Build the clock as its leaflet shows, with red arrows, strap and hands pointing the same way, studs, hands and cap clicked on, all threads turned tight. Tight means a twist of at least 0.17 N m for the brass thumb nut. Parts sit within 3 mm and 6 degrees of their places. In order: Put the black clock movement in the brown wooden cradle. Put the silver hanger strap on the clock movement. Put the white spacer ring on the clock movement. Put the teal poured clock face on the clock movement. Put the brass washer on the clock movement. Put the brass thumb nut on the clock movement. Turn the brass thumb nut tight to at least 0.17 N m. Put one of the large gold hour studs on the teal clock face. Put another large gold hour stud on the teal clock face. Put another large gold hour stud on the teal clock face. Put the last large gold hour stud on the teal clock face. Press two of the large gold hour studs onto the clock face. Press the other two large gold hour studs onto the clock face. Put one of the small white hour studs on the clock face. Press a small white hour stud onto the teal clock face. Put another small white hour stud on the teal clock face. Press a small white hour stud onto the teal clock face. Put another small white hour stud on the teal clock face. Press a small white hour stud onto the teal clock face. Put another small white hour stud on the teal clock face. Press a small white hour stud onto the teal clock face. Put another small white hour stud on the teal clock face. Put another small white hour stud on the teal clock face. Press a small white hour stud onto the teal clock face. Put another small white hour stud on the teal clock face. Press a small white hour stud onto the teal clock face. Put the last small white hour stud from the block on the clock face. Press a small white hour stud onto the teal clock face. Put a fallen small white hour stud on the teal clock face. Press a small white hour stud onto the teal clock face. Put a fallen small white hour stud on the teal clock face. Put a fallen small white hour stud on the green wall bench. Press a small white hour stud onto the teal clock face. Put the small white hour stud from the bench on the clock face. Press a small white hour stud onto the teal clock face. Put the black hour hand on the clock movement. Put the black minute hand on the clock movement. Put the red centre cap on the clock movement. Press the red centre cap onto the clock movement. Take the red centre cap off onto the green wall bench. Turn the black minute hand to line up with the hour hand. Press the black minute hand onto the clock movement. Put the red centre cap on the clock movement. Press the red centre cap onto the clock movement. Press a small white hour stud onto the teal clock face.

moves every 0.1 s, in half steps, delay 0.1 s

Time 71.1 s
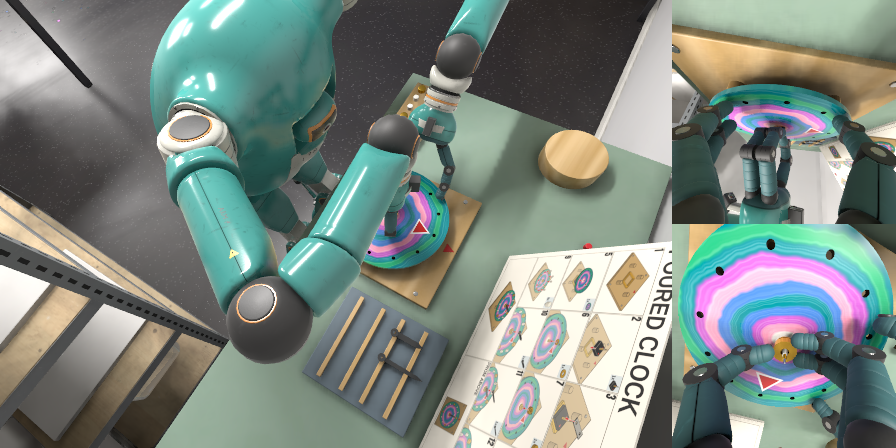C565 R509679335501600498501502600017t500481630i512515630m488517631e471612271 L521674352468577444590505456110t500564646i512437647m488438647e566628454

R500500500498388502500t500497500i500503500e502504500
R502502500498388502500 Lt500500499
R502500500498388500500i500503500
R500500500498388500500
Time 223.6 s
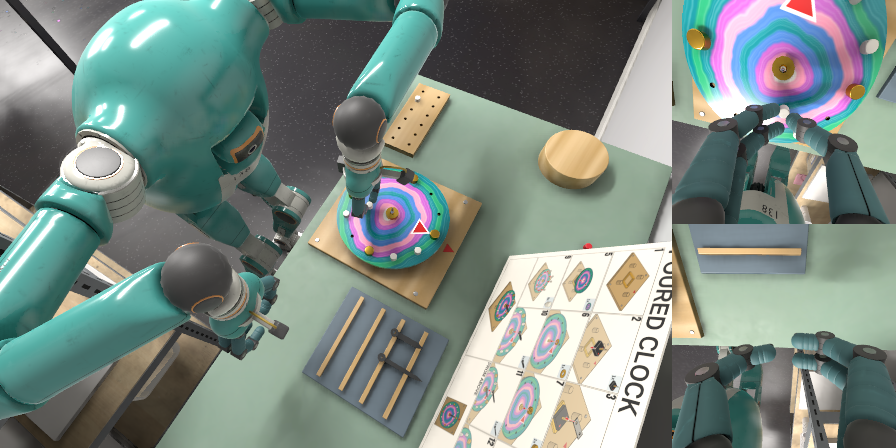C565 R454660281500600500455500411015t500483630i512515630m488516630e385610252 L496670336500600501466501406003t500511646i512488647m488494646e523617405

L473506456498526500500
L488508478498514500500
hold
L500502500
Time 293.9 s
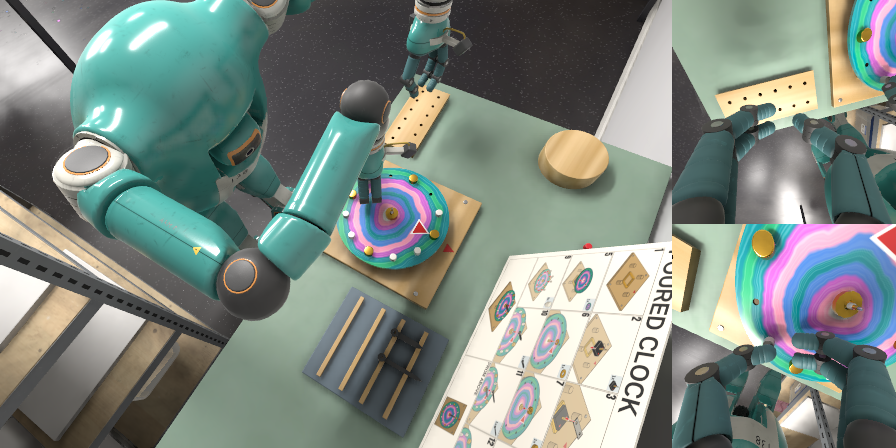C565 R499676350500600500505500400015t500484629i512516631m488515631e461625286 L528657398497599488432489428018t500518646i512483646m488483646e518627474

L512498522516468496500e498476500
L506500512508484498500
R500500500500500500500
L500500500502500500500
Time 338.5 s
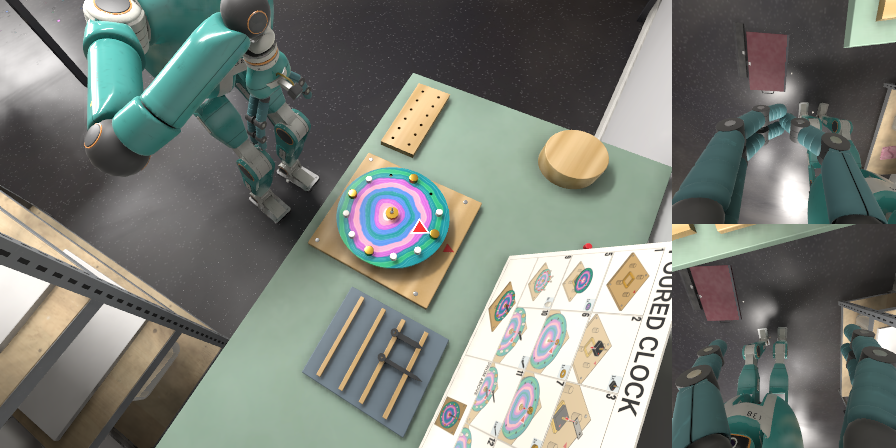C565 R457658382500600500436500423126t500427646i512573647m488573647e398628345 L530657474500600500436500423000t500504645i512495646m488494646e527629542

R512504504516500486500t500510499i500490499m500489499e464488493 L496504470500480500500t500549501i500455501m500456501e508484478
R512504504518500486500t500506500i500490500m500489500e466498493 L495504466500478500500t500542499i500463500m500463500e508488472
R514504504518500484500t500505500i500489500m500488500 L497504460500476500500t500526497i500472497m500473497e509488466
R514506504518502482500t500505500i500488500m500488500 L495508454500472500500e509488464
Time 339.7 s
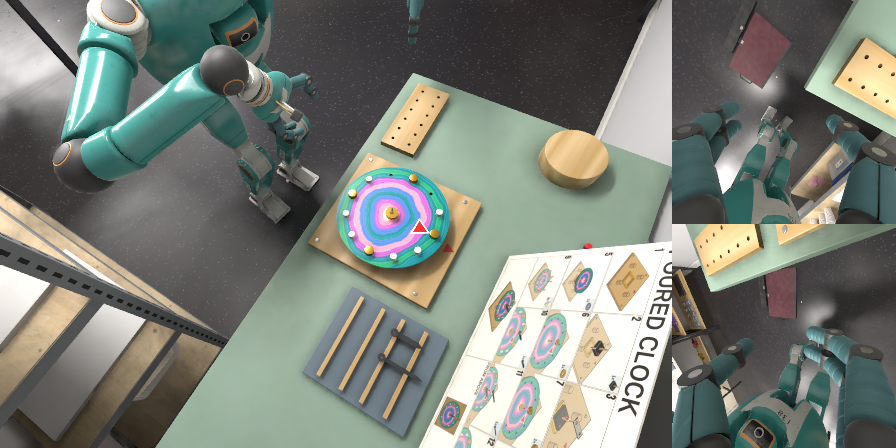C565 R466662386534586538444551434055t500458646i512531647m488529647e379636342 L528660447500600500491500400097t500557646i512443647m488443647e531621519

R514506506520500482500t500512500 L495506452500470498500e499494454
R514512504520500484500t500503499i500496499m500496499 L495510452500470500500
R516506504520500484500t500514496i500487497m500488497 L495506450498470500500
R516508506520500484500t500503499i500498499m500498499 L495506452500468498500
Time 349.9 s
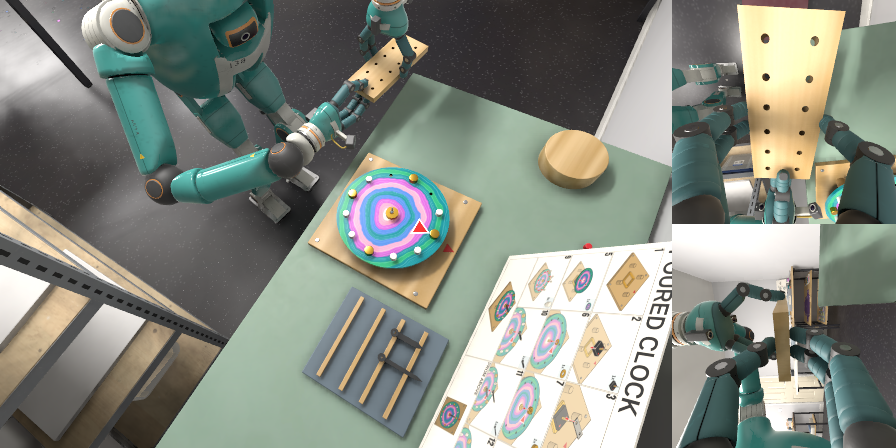C565 R497670407567500574500600500012t500484646i512513647m488513647e385687363 L511665423500600500575500433074t500547645i512456647m488456646e529622494

Rt500530485i500481491m500477490
Rt500538475i500473484m500470484
Rt500536476m500470483
Ri500472484m500469483
hold
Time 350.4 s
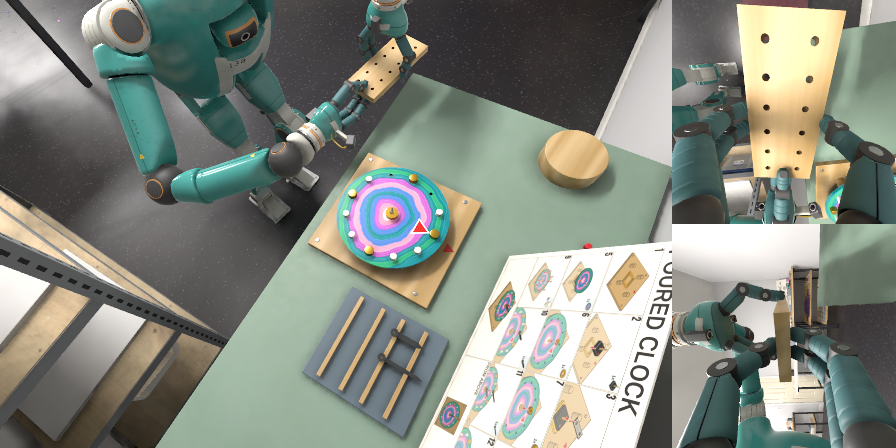C565 R497670407567500575500600500007t500487645i512512646m488511647e385687363 L511665423500600500575500433074t500547645i512456647m488456647e529622494

hold
Lt500482499i500515499m500515499
Lt500499500i500500501m500500501
Lt500501500i500499500m500499500
Lt500502500i500498500m500498500
Lt500503500i500497500m500497500
Lt500507500i500492500m500491500
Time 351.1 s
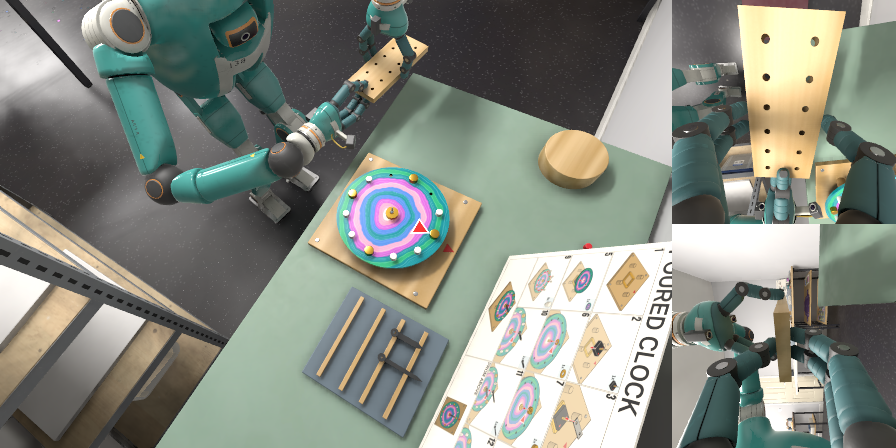C565 R497670407567500575500600499007t500487645i512512646m488511647e385687363 L511665423500600500575500433079t500550645i512454647m488454647e529622494

Lt500510500i500490500m500490500
Lt500506500
hold
hold
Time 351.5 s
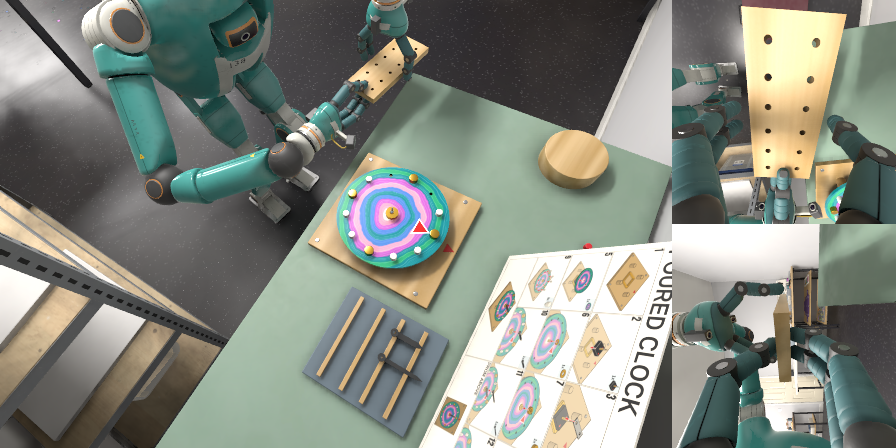C565 R497670407567501574500600499007t500487645i512512646m488511647e385687363 L511665423500600500575500433097t500558646i512444647m488444647e529622494

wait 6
L500490500
L500472500
L504458508500508500500e498468510
L508454524500520500500e498450526
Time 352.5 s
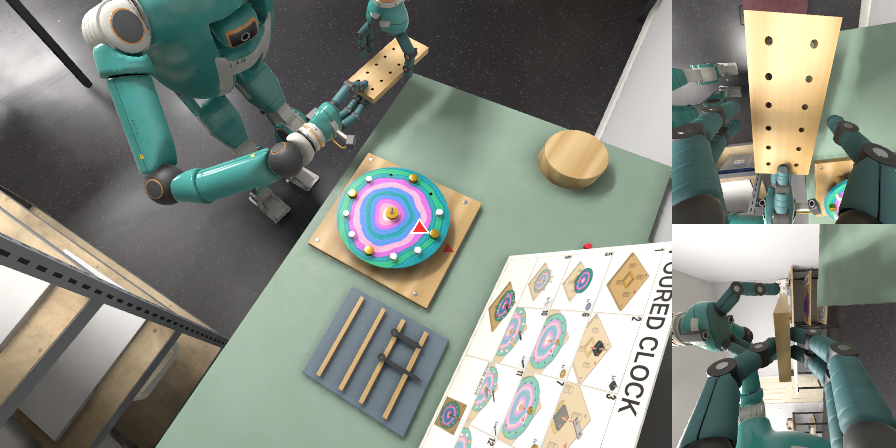C565 R497670407567501574500600499007t500487645i512512646m488511647e385687363 L511663423500600500575500433097t500558645i512444647m488444647e529621493

L515464544500536500500
L523484566500556502500
R490496502 L529498580502568502500
R472490504 L529502584502570500500
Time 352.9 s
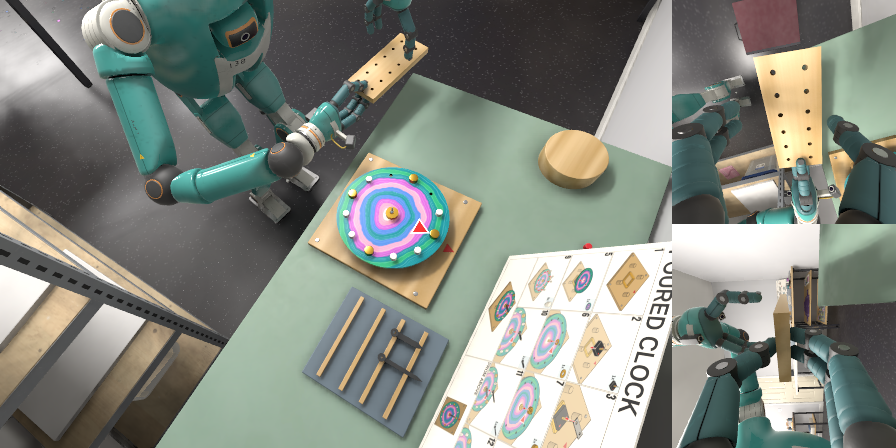C565 R497670407567501574500600500007t500487645i512512646m488511647e385687363 L514655432500600499554499416097t500558645i512444647m488444647e530615503

R454484507 L527502584500570500500
R446482507 L527502584500570502500
R444480505490500498500 L527502584502572502500
R444476501476498496500t500535477i500471483m500470484 L529502582502572500500
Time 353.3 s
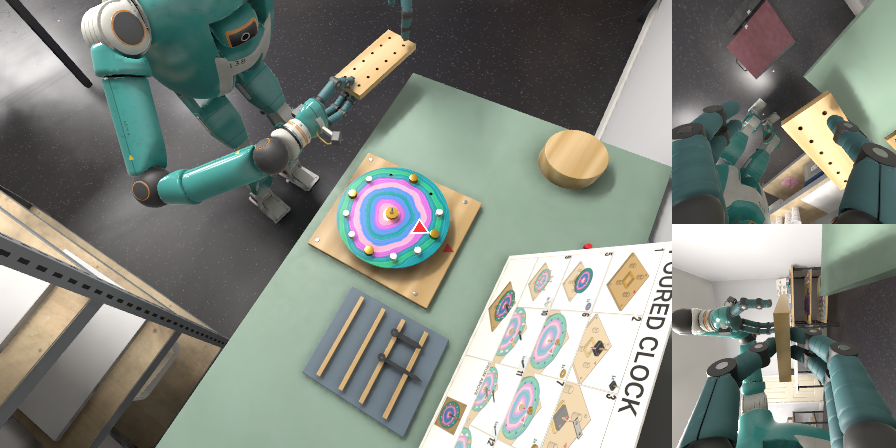C565 R488667408567501574500600499007t500487645i512511646m488511647e377686361 L521656450500600499505499400097t500558645i512444647m488444647e530616522

R452476497462496497500 L529502580500570500500
R468482492454494497500 L527502580500568500500
R480484488450492497500 L523502568502558500500
R484486486450490499500 L517500548502542500500
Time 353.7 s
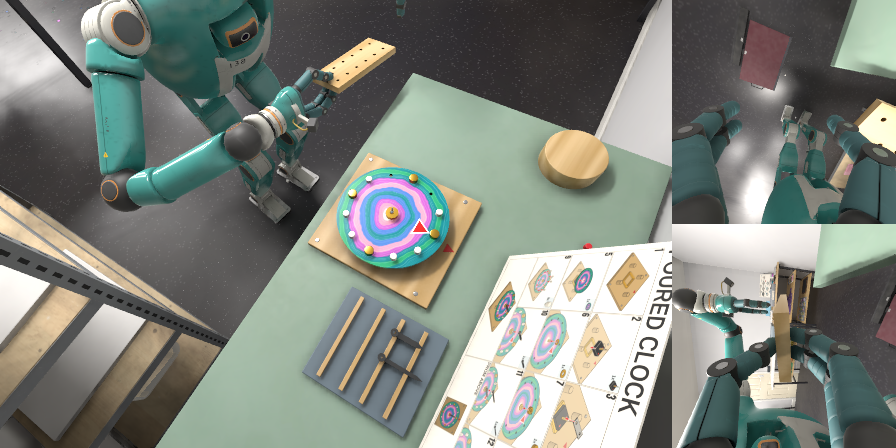C565 R478663407566519573502596474007t500487645i512511646m488511647e369675353 L527656468500600499454499411097t500558645i512444647m488444647e526616541

R484488486450488499500 L510500528500526500500
R484488488450484499500
R484486488450482499500 L500500502
R486486488452480499500
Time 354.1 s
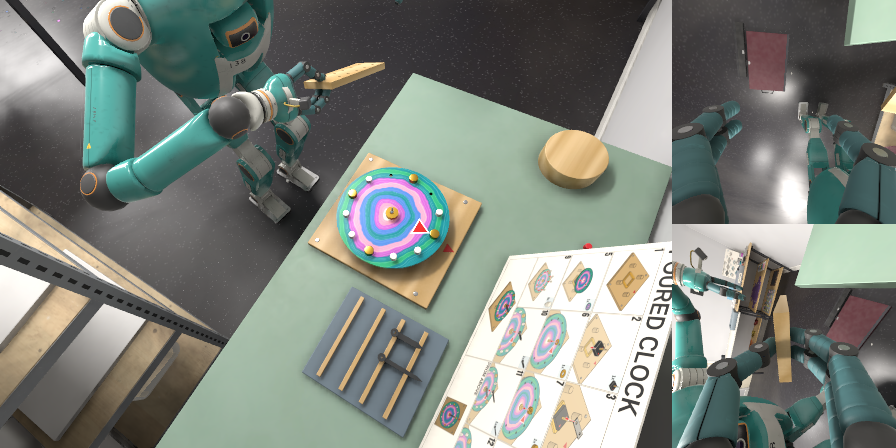C565 R475661404560545567507580440007t500487645i512511646m488511647e371660347 L529656475500600500437500423097t500558645i512444647m488444647e522614547

R484488488454478501500
R484488488454478503500
R486488488454476505500
R486488488456472507500
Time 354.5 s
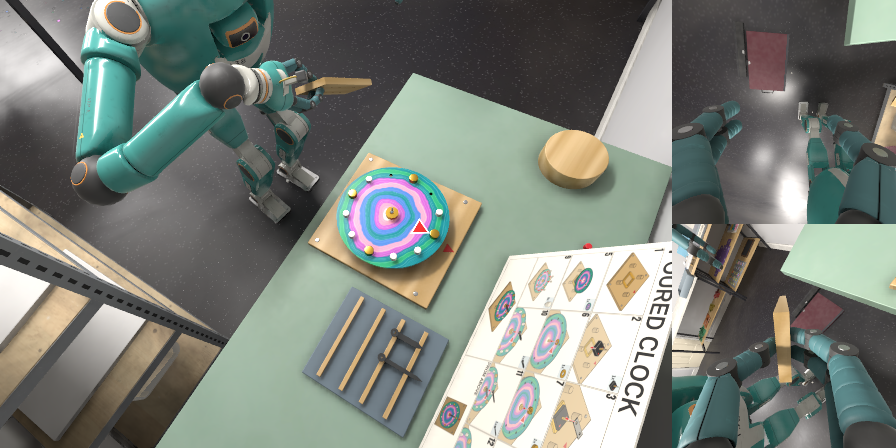C565 R471659401550567555519554418007t500487645i512511646m488511647e377648344 L529656475500600500437500423097t500558645i512444647m488444647e522614547

R486488488458470507500
R486488488458470507500
R486488488460470509500
R484488488462468513500
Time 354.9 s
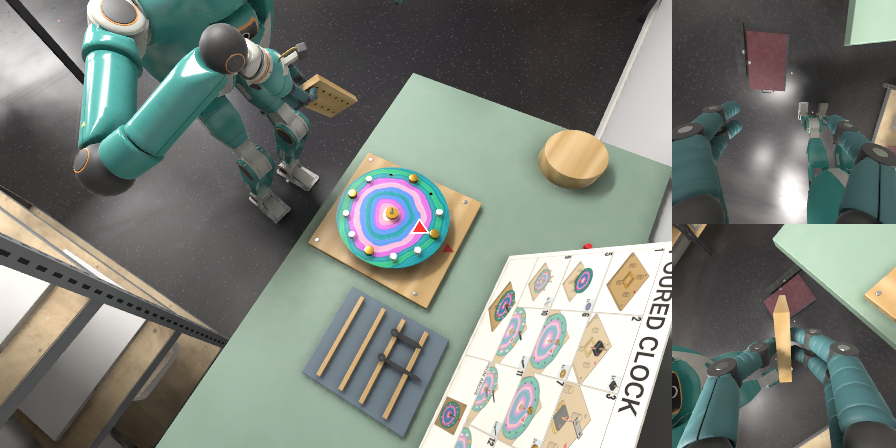C565 R467657398536585539536527410007t500487645i512511646m488511647e386639343 L529656475500600500437500423097t500558645i512444647m488444647e522614547

R486490488464466515500
R486490490464464515500
R486490490466464517500e540452511
R486490490468464518500e532436514
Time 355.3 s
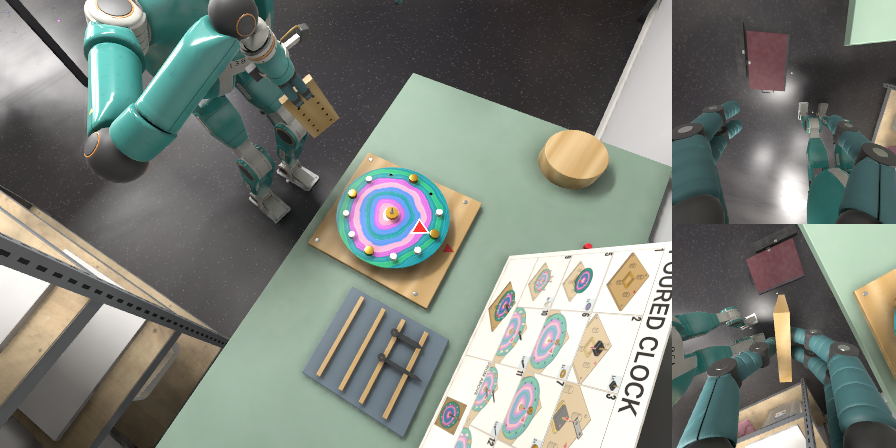C565 R464655395519596521557507418007t500487645i512511646m488511647e397631345 L529656475500600500437500423097t500558645i512444647m488444647e523614547

R486490490472466518500e524436514
R488492492478472516500e520446514
R492496494484482512500e514464510
Le498494500
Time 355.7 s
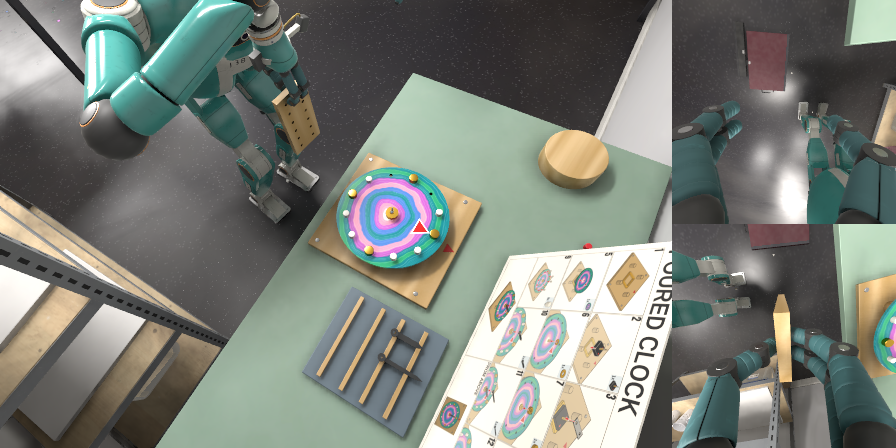C565 R460653392502600503575500434007t500487645i512511646m488511647e402618347 L529656475500600500437500423097t500558645i512444647m488444647e522614547

hold
hold
hold
hold
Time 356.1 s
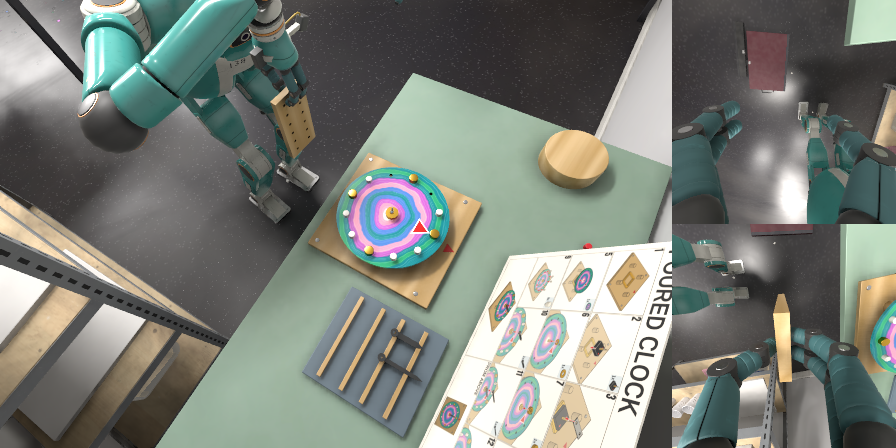C565 R460653392500600500577500436007t500487645i512511646m488511647e403616348 L529656475500600500437500423097t500558645i512444647m488444647e522613547

R500500500 L500502500
R500508500e504516498 L500508500e504516498
R500520500e512538496 L500520500502500502500e508532496
R502532500502498502500e516554496 L502532500e510546494
R502538498t500534478i500471482e516560496 L502538500e508552496
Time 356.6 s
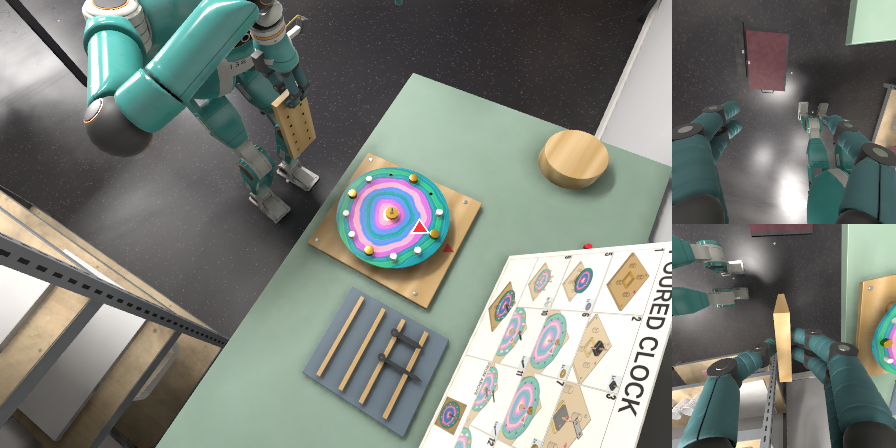C565 R460655392500600500577500436007t500487645i512511646m488511647e404620348 L529659475500600500437500423097t500558645i512444647m488444647e523617547

R500546500500500500500e516566494 L500548500e508558498
R498554500e514572494 L498554500e508562498
R500550500e514566496 L500552500e506558498
R500542500e512558496 L502544500e506552498
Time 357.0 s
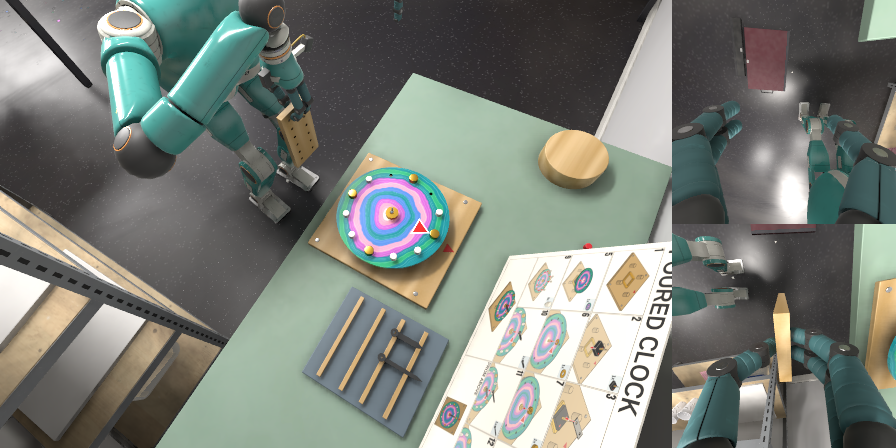C565 R460666392499600501577501437007t500487645i512511646m488511647e407635346 L529669475499600501437500423097t500558645i512444647m488444647e525629546

R500538500e512554498 L500540500e506550498
R500536500e510546498 L500536500e504542498
R500540500e510548498 L500540500e504542500
R500538500e510546498 L500538500e504542500
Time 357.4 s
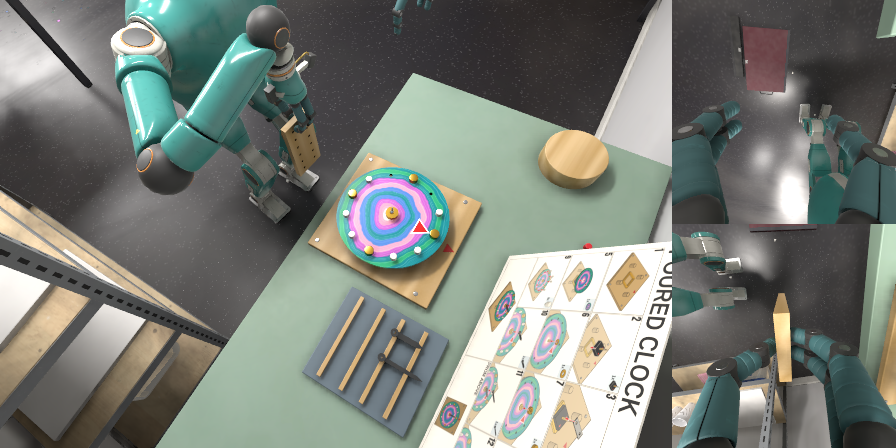C565 R460675392500600501577501437007t500487645i512511646m488511647e409647346 L529679475499600501437500423097t500558645i512444647m488444647e526640546

R500538500e508546498 L500540500e504544498
R500532500e508538498 L500534500e504538498
R500532500e506536496 L500532500e504538498
R500538500e506540496 L500538500e504542500
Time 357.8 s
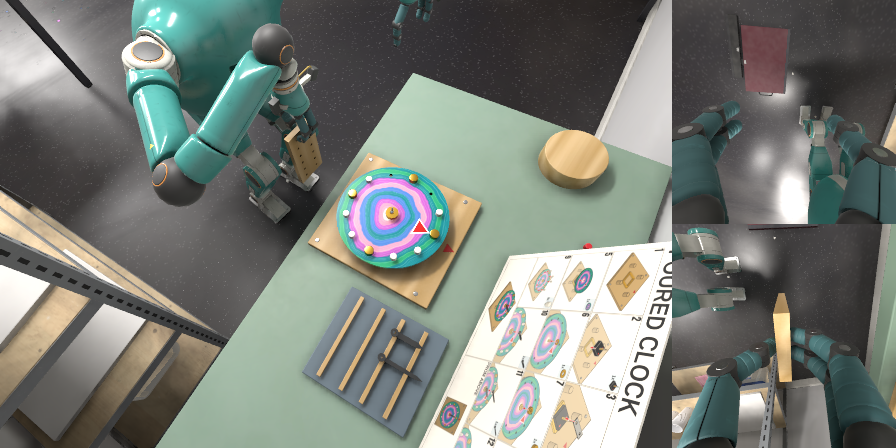C565 R460683392500600501577501437007t500487645i512511646m488511647e411657345 L529687474499600501437500423097t500558645i512444647m488444647e527649546

R500538500e506538496 L500538500e504540500
R500536500e506536496 L500536500e504540500
R500536500e506536494 L500536500e504540498
R500538500e508540494 L500540500e504544500
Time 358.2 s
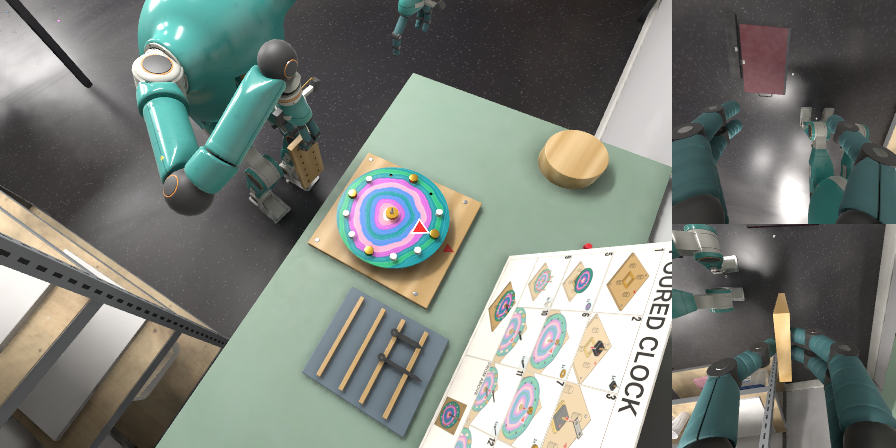C565 R460691392500600500577501436007t500487645i512511646m488511647e412665344 L529695475500600501437500423097t500558645i512444647m488444647e528657546

R500538500e510542494 L500538500e506548498
R498532502e510538494 L498532500e508550496
R498522502e508526496 L498522500e506540496
Re504512498 Le502524496
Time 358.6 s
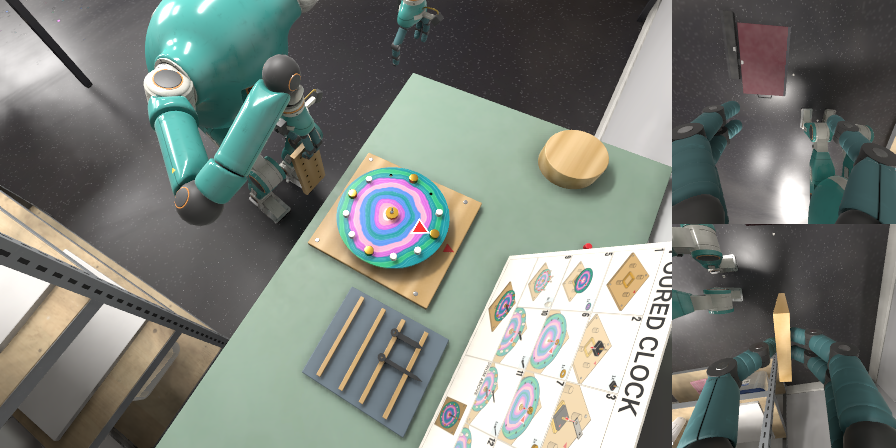C565 R460699392500600501577501437007t500487645i512511646m488511647e414674343 L529703474500600500437500423097t500558645i512444647m488444647e529668545

L500502500498500498500
L500502500
hold
hold
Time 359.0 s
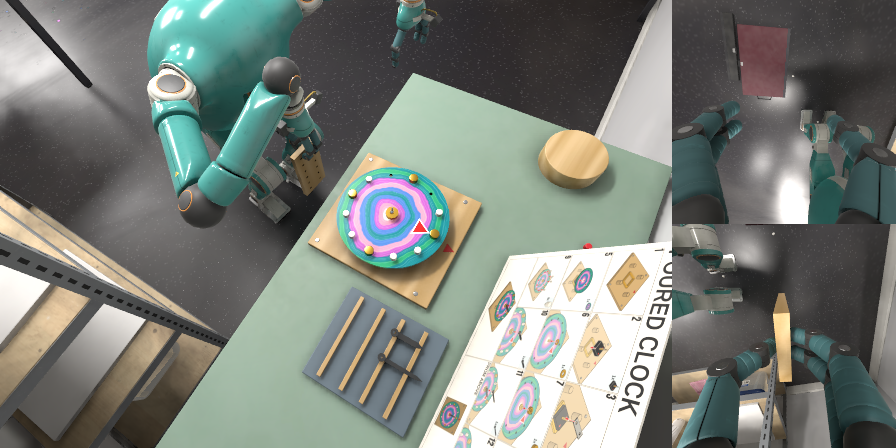C565 R460700392500600500577500437007t500487645i512511646m488511647e414675342 L529704475501600500437500423097t500558645i512444647m488444647e529670545

hold
hold
R500526508e490494496 L496518498502500502500
R500554514e484490494 L492538496502498506500e500500502
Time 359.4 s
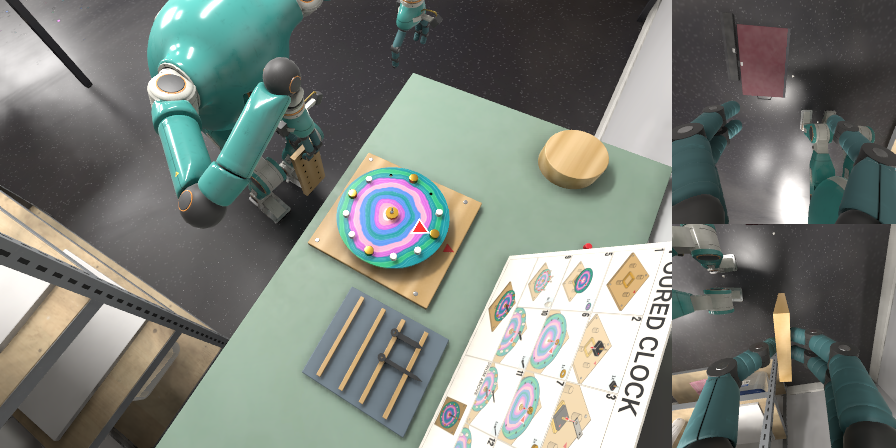C565 R460701392500600501577501436007t500487645i512511646m488511647e414675342 L529704475500600500437500423097t500558645i512444647m488444647e529670545

R500580520500500502500e484490494 L488554494502496506500e498504502
R502594524502500502500e492508496 L486560492502496506500e504516498
R502602528504500502500e504538500 L484566490504496508500e508526492
R502606528504500502500e510556504 L484570490504496508500e506532490
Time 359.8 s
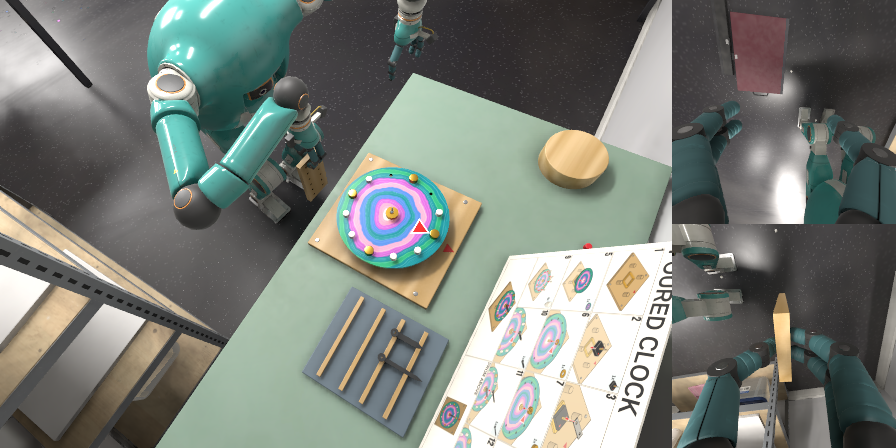C565 R460719397498600501577502436007t500487645i512511646m488511647e412675341 L527716473496600502439499421097t500558645i512444647m488444647e529672545

R500604528502500502500e514560508 L484570490502496508500
R500602528502500502500e512562510 L484570490502494508500
R500604528504500504500e512566514 L484572490504494508500
R502602526e510562516 L486570490504496506500
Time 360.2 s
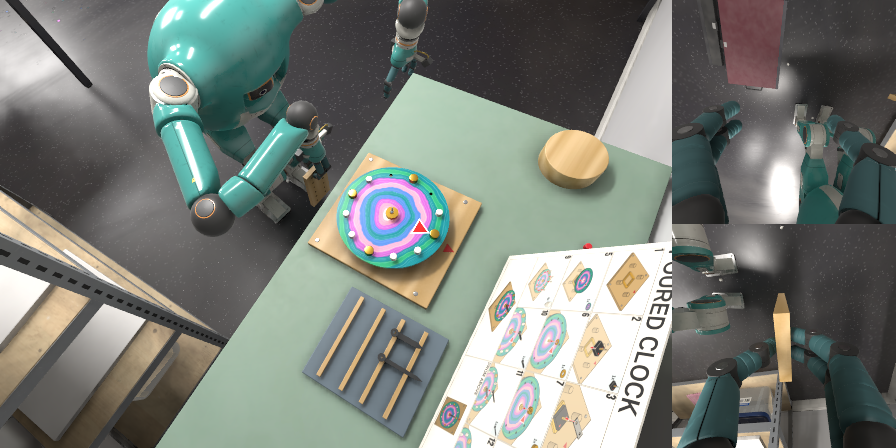C565 R461742403496600503577505437007t500487645i512511646m488511647e415688343 L523731471489599504442497419097t500558645i512444647m488444647e531680543

R502602528504500504500 L484572490504496506500
R502600528506500506500 L484570490502496506500
R500596528506500506500 L484570490502494508500
R500594526506500506500 L484570490504494508500
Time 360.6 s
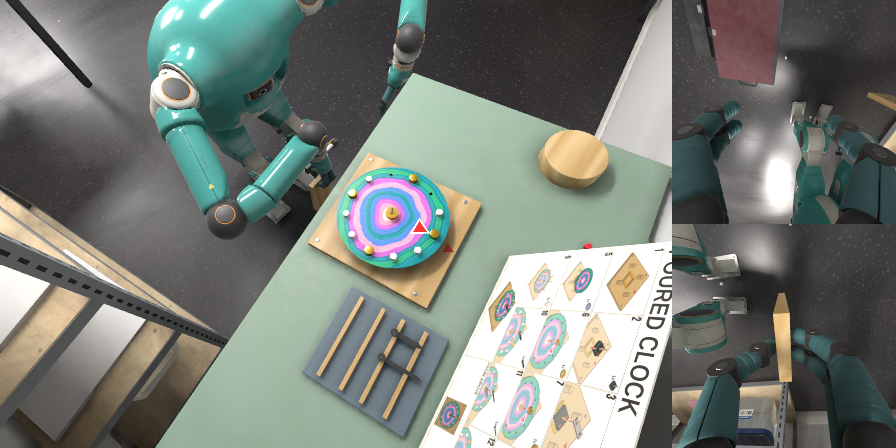C565 R461764409492599506577510437007t500487645i512511646m488511647e417702347 L520747469484599507445497417097t500558645i512444647m488444647e532689540

R500594526508500508500 L484572492504496506500
R500590526508500510500 L484570490504496506500
R500588528508500510500i500470481 L484570490504496508500
R500588528510502512500 L486570490504496508500
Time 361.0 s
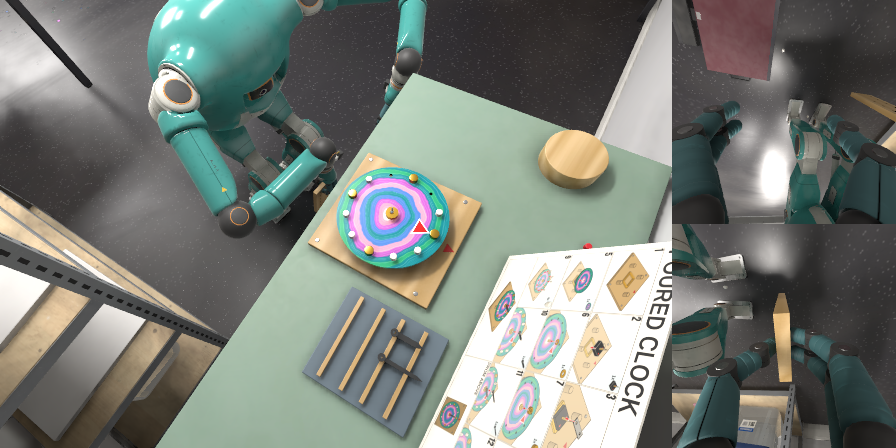C565 R461784415485598512576519438007t500487645i512511646m488511647e418714353 L516762467478597510448497414097t500558645i512444647m488444647e532700536

R500586526512502512500 L486570490504494506500
R500584526512500512500 L484570490504494506500
R500584526510500512500 L484570490504496506500
R500586526510500512500 L484570490504496506500
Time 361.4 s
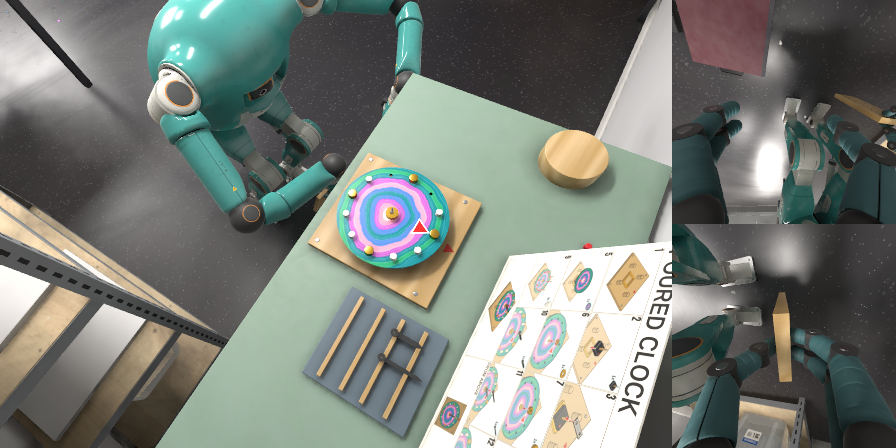C565 R460803421475595520573532439007t500487645i512511646m488511647e420725361 L513778465472595512452497412097t500558645i512444647m488444647e530710532

R498584526510500512500 L484572490504496506500
R494580528510500512500 L486570490504496506500
R486572532510500512500 L486570490504496506500
R481562534510500512500 L484570490504496506500
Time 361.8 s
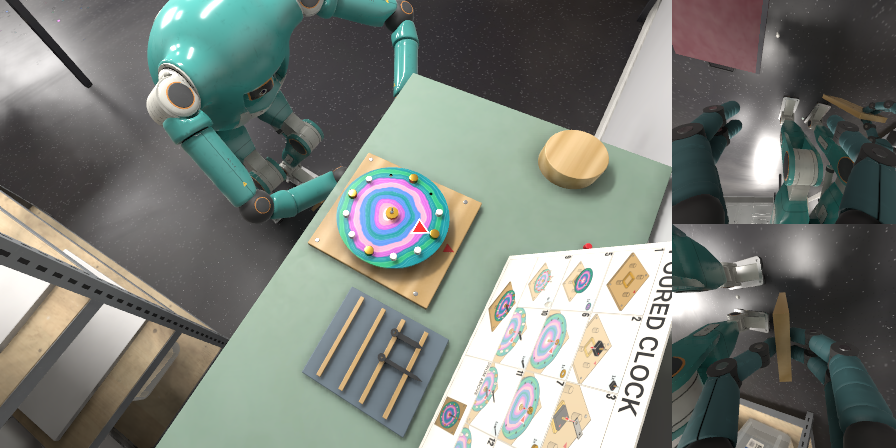C565 R459821427466590527569543442007t500487645i512511646m488511647e423734372 L509793462467593514455498411097t500558645i512444647m488444647e527720527

R473550534510500510500 L484570492504494506500
R468538532508500510500 L486570492504494506500
R466532532506500508500 L486570490504496506500
R466526532506500508500 L486566490504496506500
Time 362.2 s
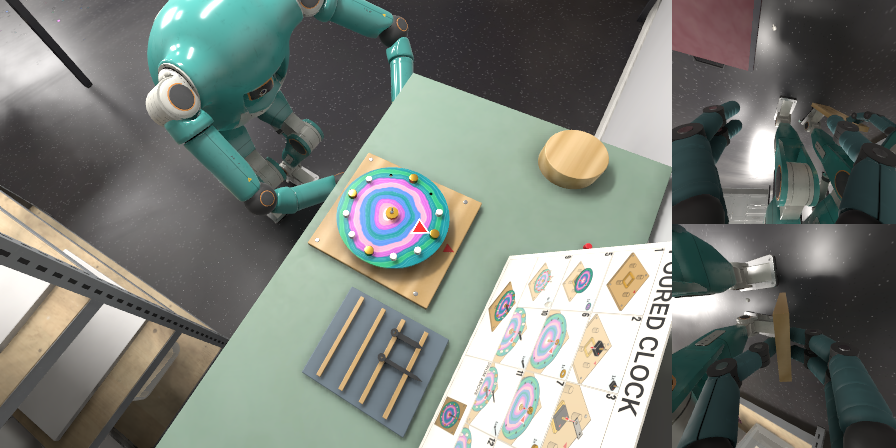C565 R453831435459585533565553446007t500487645i512511646m488511647e422741381 L506809461461591516458499409097t500558645i512444647m488444647e522729522

R464526533508500508500 L486562490504496504500
R466524532506500508500 L488554492504498504500
R470520526506500506500 L492542494502498504500
R476516522504500506500 L494530496502498502500
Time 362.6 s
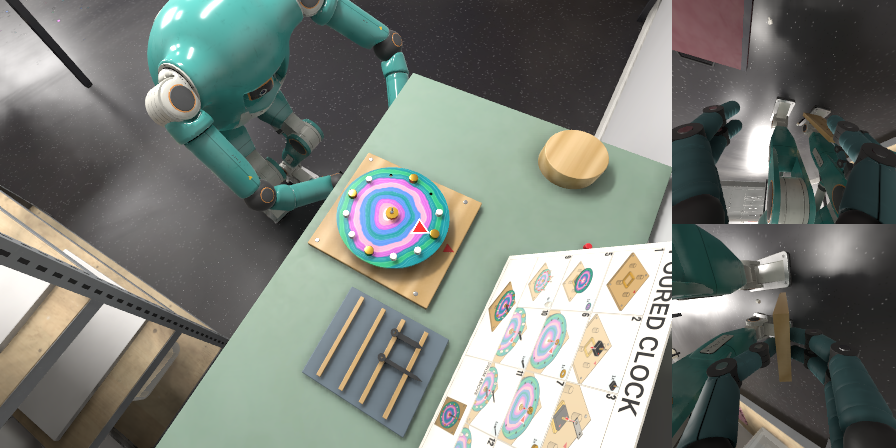C565 R445837442454581537562559449007t500487645i512511646m488511647e420746387 L503821459457588518460500408097t500558645i512444647m488444647e518736515

R486508512502500504500 L496516498
R496502504
hold
hold
hold
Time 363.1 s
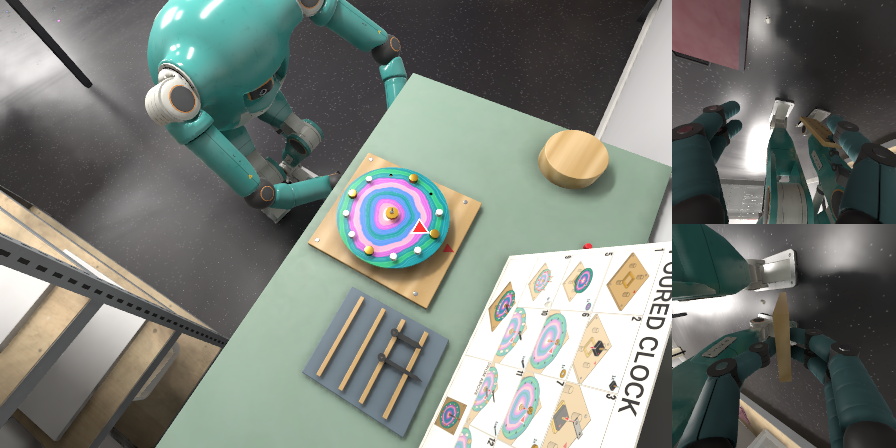C565 R443838444453579538561561449007t500487645i512511646m488511647e419747389 L502824458456588519461500408097t500558645i512444647m488444647e516737512

R486498508
R472496516502500502500
R466498521
R466498523502500502500
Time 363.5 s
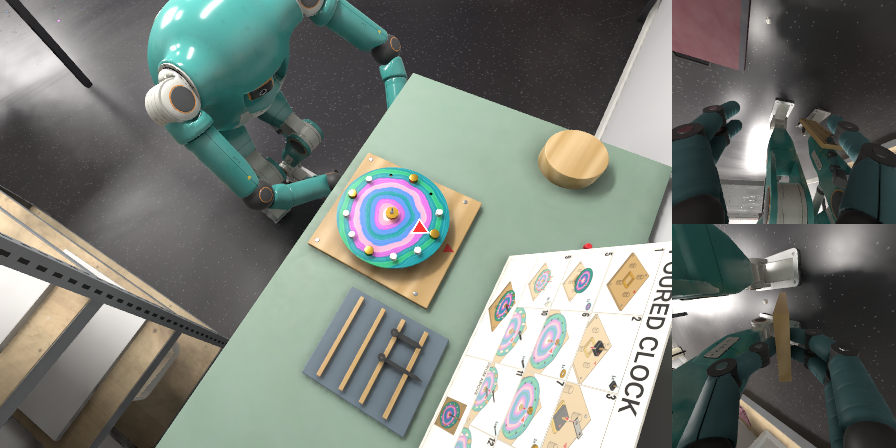C565 R440838446453579539561561450007t500487645i512511646m488511647e418748388 L502824458456588519461500408097t500558645i512444647m488444647e516737512

R468498522502500502500
R470498522502500502500
R470500522502500504500
R472502522
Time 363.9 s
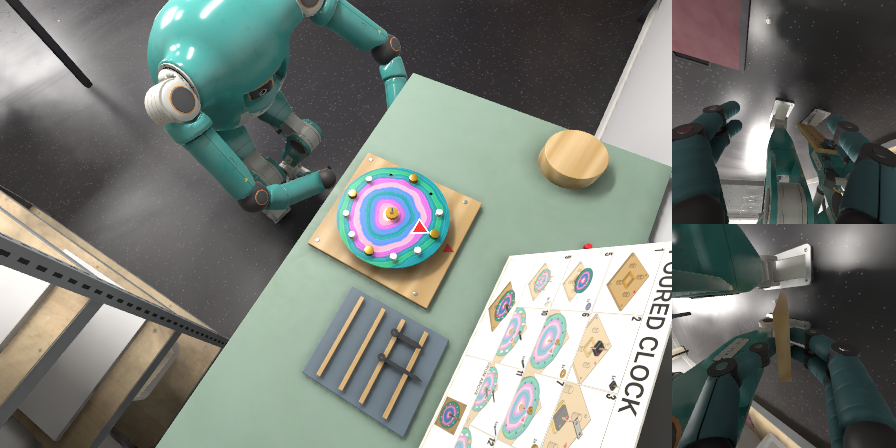C565 R433838451452578540560562450007t500487645i512511646m488511647e414749388 L502824458456588519461500408097t500558645i512444647m488444647e516737512

R474502522502500502500
R474502522
R474502520502502502500
R472502522
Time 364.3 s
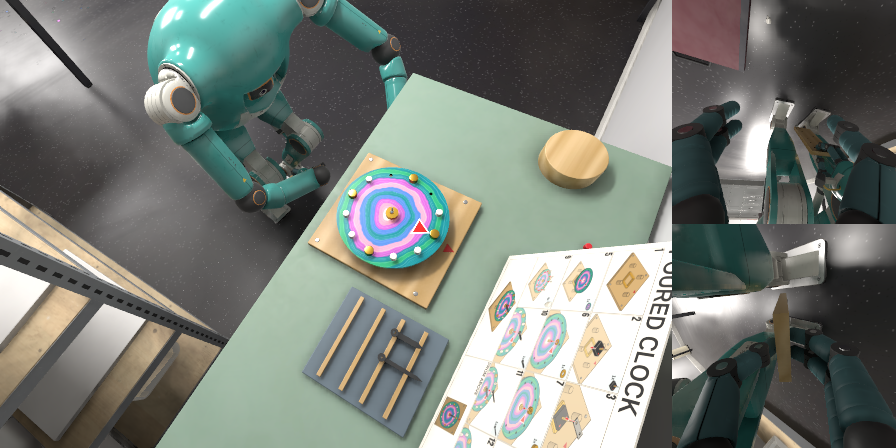C565 R427838456451577540559564451007t500487645i512511646m488511647e412751389 L502824458456588519461500408097t500558645i512444647m488444647e516737512

R500500500500500500500
hold
R500500500502500502500
hold
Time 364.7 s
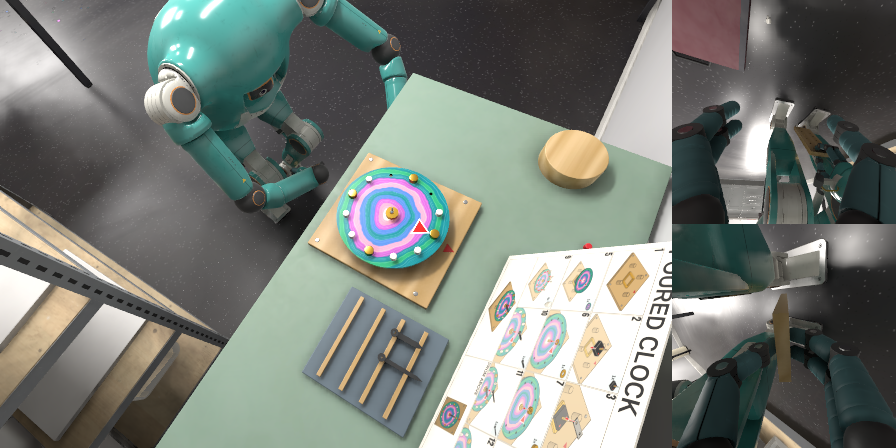C565 R427838456451578540560563450007t500487645i512511646m488511647e411751388 L502824458456588519461500408097t500558645i512444647m488444647e516737512

hold
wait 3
R500502500
R504502496
R510500492 L500502502
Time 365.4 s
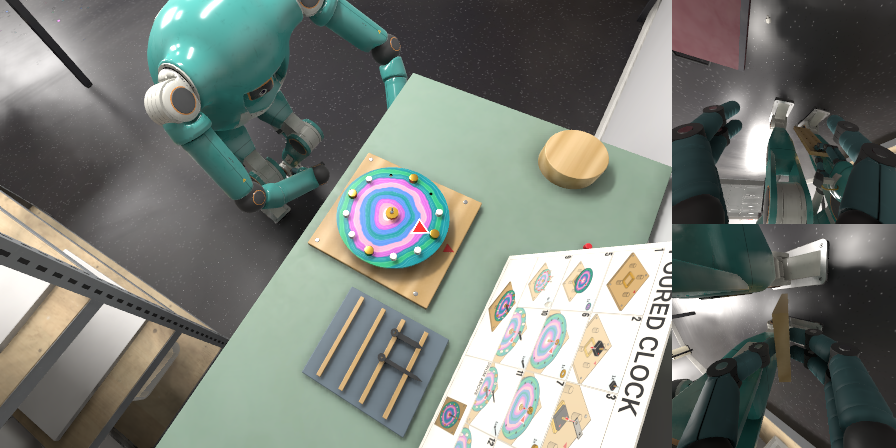C565 R427838456450577540559564451007t500487645i512511645m488511647e412751389 L502824458456588519461500408097t500558645i512444647m488444647e516737512

R514500488i500471482m500471485
R518500482
R524498478498500498500 L500500500
R528498474t500538475i500475486m500471483
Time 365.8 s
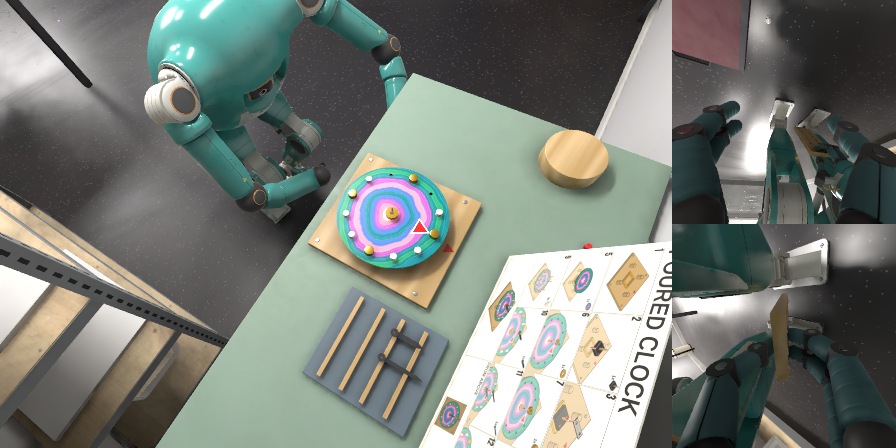C565 R428838455450576541559565452007t500485646i512509645m488509647e412751389 L502824458456588519461500408097t500558645i512444647m488444647e516737512

R532496472496502496500
hold
hold
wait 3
R538492467496504498500
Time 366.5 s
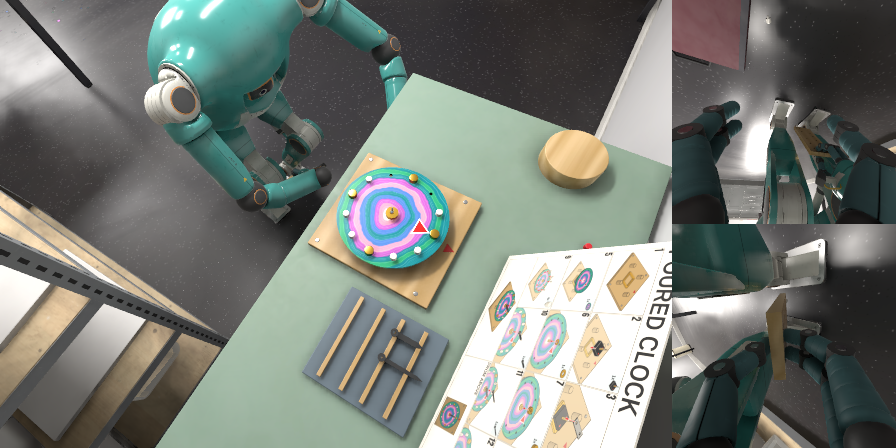C565 R429838455450576541559565452007t500481647i512506644m488506646e413751389 L502824458456588519461500408097t500558645i512444647m488444647e516737512

R551488457496506500500
R561484449496508500500t500543472i500481488m500477485
R565486445494510502500
R561494445488516506500i500492496m500487492
